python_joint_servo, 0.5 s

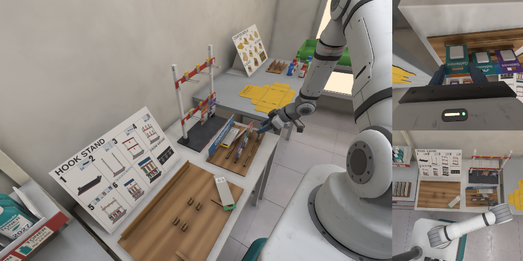R joints 61 60 110 -85 -39 16, 428 -379 820, 64 13 -76, -20 98 0, 59. Torso joints 607. Base. Camera 155 319 1415, 56 -53 -64, -73 -68 -8
arm.servo_j([1.066, 1.041, 1.924, -1.477, -0.676, 0.271])
arm.gripper.move(0.059)
torso.move(0.607)
base.move(0.000, 0.000, 0.000)

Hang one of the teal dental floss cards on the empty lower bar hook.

arm.servo_j([1.082, 0.836, 2.040, -1.585, -0.680, 0.408])
arm.gripper.move(0.057)
